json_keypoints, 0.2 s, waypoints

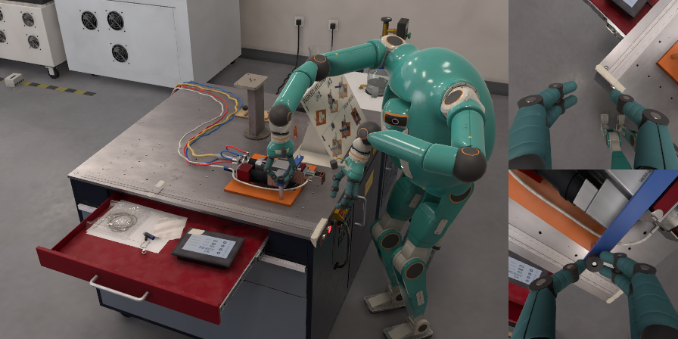R 568 42 906, 0 2 -100, -100 2 0, 17, tips 0 -18 145, 12 17 146, -12 15 146. L 456 273 945, 37 1 -93, 0 -100 -1, 47, tips 0 33 146, 12 -32 146, -12 -31 146. Base. Camera 1083 1636 2002, -22 -82 -54, -96 27 -3
{"right": {"points": [568.1, 39.5, 1026.1, 586.6, 41.8, 906.1, 549.5, 42.4, 906.1], "thumb": [0.0, -17.7, 144.7], "index": [11.5, 17.4, 146.2], "middle": [-11.5, 15.5, 145.9]}, "left": {"points": [411.5, 272.8, 1055.9, 456.5, 239.8, 944.4, 456.5, 307.1, 944.8], "thumb": [0.0, 33.0, 145.6], "index": [11.5, -31.5, 146.5], "middle": [-11.5, -31.4, 146.3]}, "base": [0.0, 0.0, 0.000]}

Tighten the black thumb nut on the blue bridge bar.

{"right": {"points": [567.9, 38.2, 1026.3, 577.7, 35.8, 906.3, 558.9, 46.7, 906.5], "thumb": [0.0, 0.8, 136.2], "index": [11.5, 2.4, 140.8], "middle": [-11.5, 1.5, 140.5]}, "left": {"points": [411.3, 272.6, 1055.7, 456.2, 239.6, 944.2, 456.3, 306.9, 944.6], "thumb": [0.0, 32.9, 145.2], "index": [11.5, -31.1, 146.5], "middle": [-11.5, -31.3, 146.3]}, "base": [0.0, 0.1, 0.000]}
